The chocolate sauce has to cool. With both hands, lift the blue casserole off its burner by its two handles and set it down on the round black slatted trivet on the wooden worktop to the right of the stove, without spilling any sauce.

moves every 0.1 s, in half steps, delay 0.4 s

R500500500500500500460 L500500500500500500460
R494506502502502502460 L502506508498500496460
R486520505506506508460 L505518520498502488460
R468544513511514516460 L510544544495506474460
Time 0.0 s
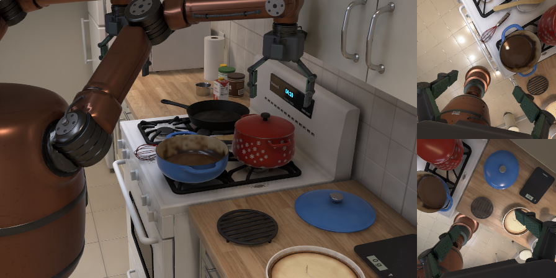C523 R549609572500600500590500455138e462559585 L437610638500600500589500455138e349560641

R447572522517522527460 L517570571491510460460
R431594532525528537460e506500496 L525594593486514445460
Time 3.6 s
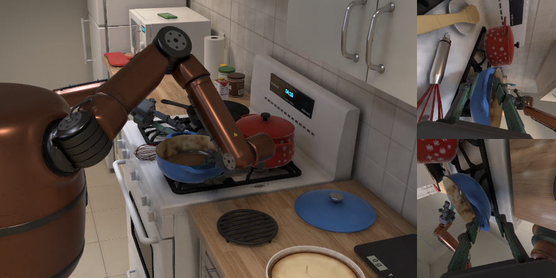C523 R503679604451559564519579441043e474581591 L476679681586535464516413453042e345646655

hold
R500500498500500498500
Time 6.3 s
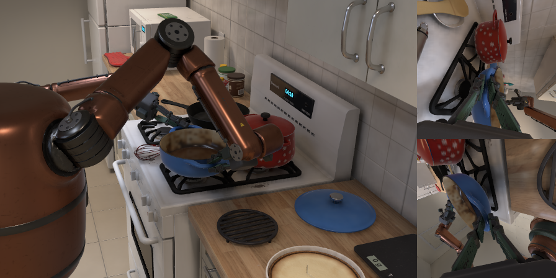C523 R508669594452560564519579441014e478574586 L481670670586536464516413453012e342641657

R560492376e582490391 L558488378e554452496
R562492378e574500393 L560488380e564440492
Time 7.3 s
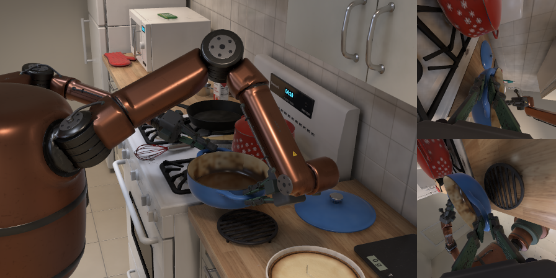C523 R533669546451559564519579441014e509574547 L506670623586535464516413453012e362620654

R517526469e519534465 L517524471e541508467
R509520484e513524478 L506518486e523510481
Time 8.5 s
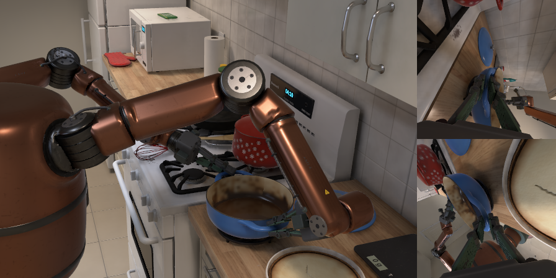C523 R546679526452559564519579441014e520584525 L518679603586536463516413452012e386608638

R490488500 L490486500
hold
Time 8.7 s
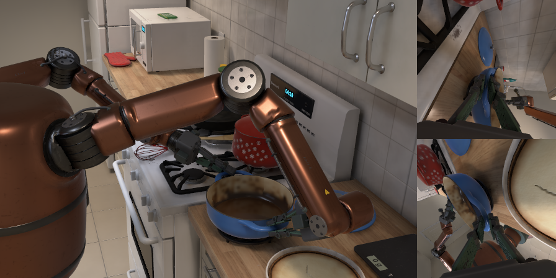C523 R546679526452559564519579441014e520584525 L518679603586536463516413452012e386608638

R492488500
hold
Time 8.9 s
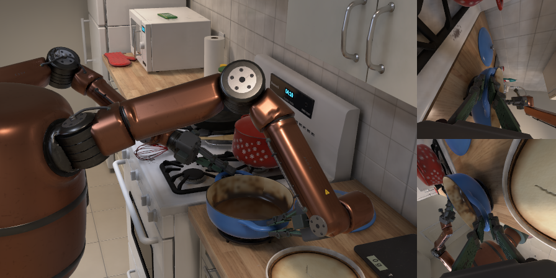C523 R546679526452559564519579441014e520584525 L518679603586536463516413453012e386607638

hold
hold
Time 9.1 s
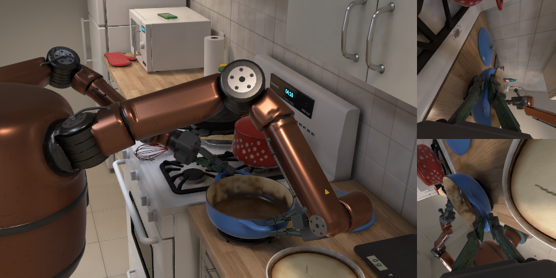C523 R546679526452559564519579441014e519584525 L518679603586536463516413452012e386607638

R494496500 L494496500
R494500500 L494500500
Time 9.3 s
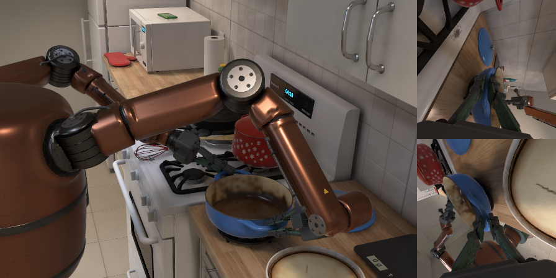C523 R545679526452559564519579441014e519584525 L518679603586536463516413452012e386606638

R494504500 L494504498
R496506498 L496506498
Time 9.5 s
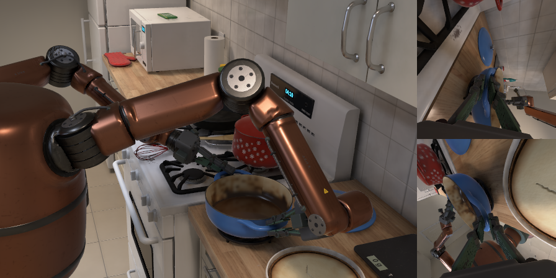C523 R545678526452559564519579441014e519584525 L518679603586536463516413452012e386606639

R496506498 L496506498
R496506498 L496506498
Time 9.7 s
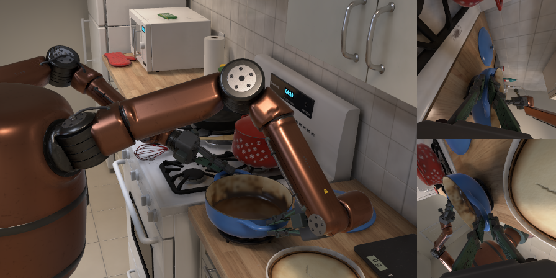C523 R545679526452559564519579441014e519584525 L518679603586536463516413452012e386606639

R494504500 L496506498
R494504500 L494506500
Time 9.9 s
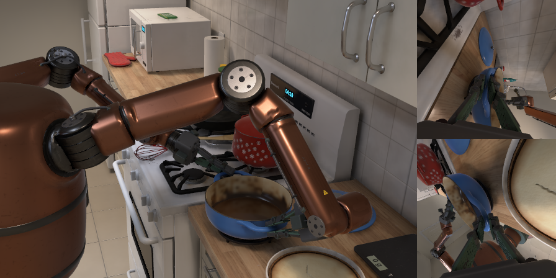C523 R545680526452559564519579441014e520584525 L518680603586536463516413452012e386607639

R494504500 L494506498
R496508500 L494508498
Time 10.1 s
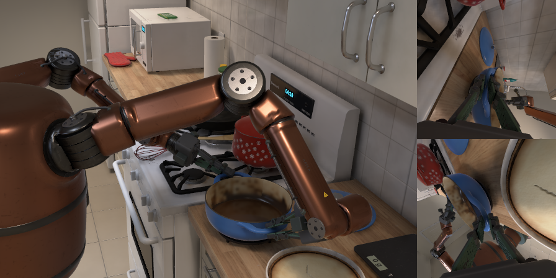C523 R545681526452559564519579441014e520585525 L518681603586536463516414452012e386608639

R498490498500500500500 L496492500
R496492498
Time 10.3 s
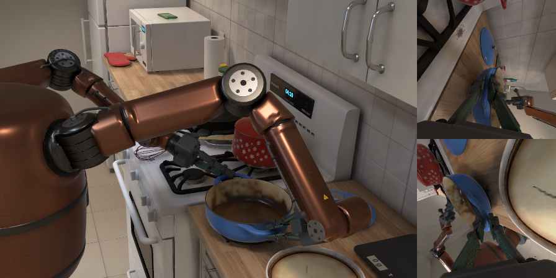C523 R545682526452559564519579441014e520586525 L518682603586536463516414452012e386610639

hold
hold
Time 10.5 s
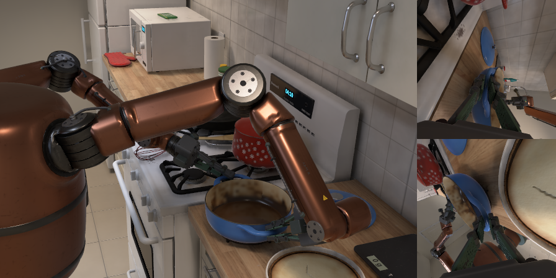C523 R545682526452559564519579441014e520586525 L518683603586535463515413452012e386611639

hold
hold
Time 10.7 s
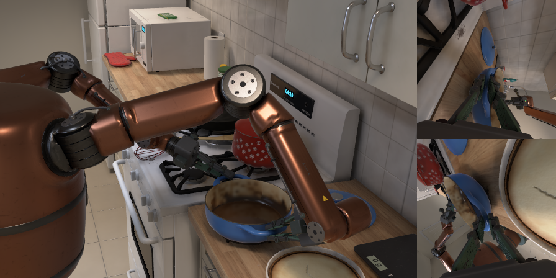C523 R545682526452559565519579442014e521587524 L517683603586535464515413453012e386611639

R496490498500500500500
hold
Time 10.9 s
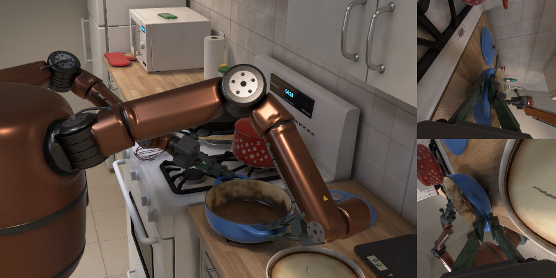C523 R545682526452559565518579442014e520587525 L518683603586535463515413453012e386611639

hold
hold
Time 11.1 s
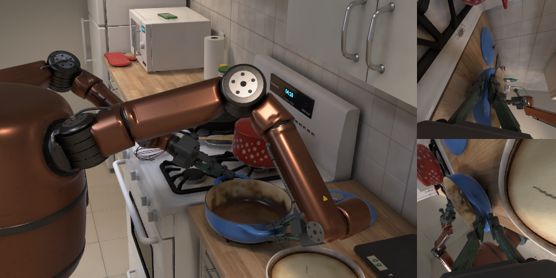C523 R545682526452559565518579442014e520587525 L518683603586535463515413452012e386611639

hold
R496490498
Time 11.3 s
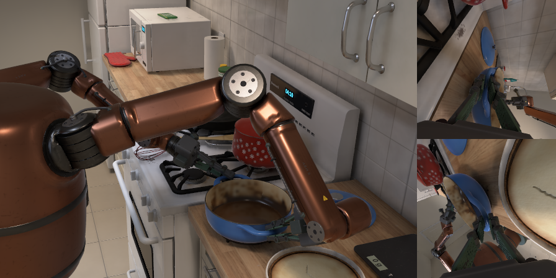C523 R545682526452559565518579442014e520586525 L518683603586535463515413453012e386610639

hold
hold
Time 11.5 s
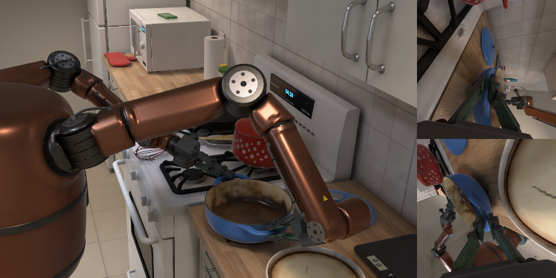C523 R545682526452559565518579441014e520586525 L518683603586536463516413453012e386611639

hold
R494496500500500500518 L496496500500500500519
hold
L496498500
hold
R500502498
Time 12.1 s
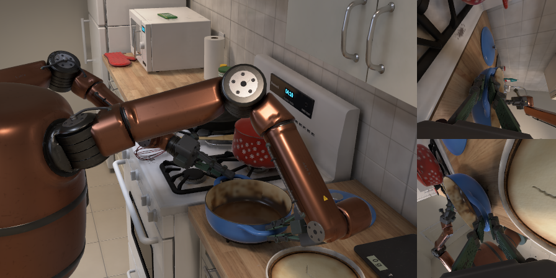C523 R545682526452559565518579441014e520586525 L518683603586536463516413453012e386611639

hold
R502494494 L490500502
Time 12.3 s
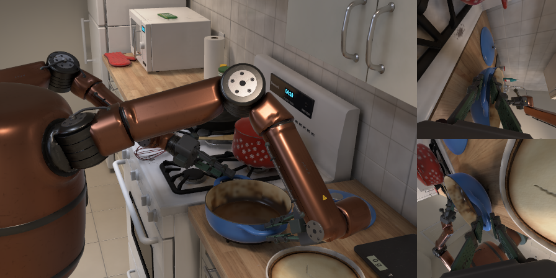C523 R544682526452559565518579442025e520586525 L518682603586535463515413453023e385611639

R509484484500498498500 L474490509
R521468471 L453476518
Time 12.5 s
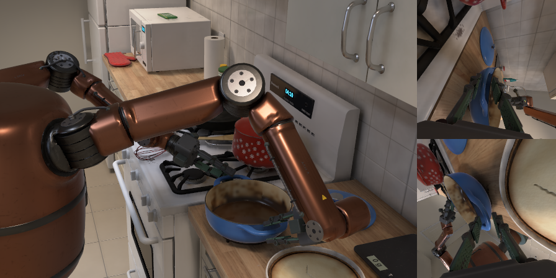C523 R544682526452559565518579442032e520586525 L518682603586535463515413453032e386611639

R534448455 L429460529
R540426447500500500540e498484454 L413442535500500500540
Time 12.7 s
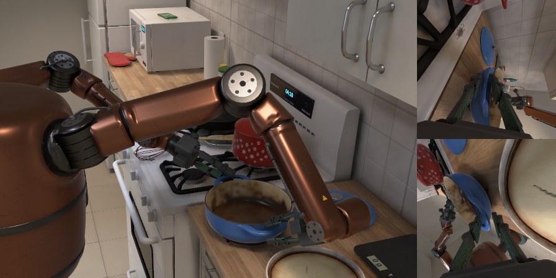C523 R545682526452559565518579442032e520587525 L518682603586535463515413453032e386611639

R540408445500500500540e490464432 L411424537500500500540
R534400451500500500540e481446419 L421414531500500500540
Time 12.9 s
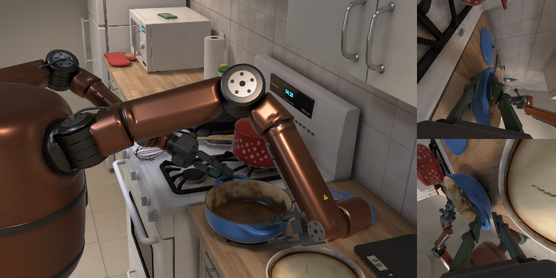C523 R545681525452559564519579442032e520587524 L516682604586535463515413453032e385610639

R525404461500500500540e477442417 L441412522500500500540
R515422475500502500540e476448433 L462428513500502500540
